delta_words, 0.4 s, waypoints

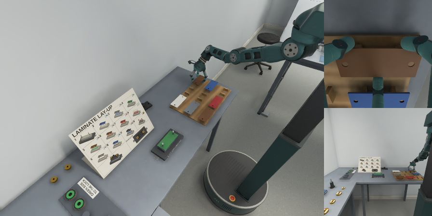R 283 900 1197, 0 100 0, 92 0 39, 77, tips 0 -46 153, 39 23 153, -42 24 153. Base. Camera 934, -1 72 69, 100 1 0

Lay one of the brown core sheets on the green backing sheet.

R left 14 up 35 near 32 tipaway 4 tipleft 3 close 15t500501500i497498500m505497500 B500500500
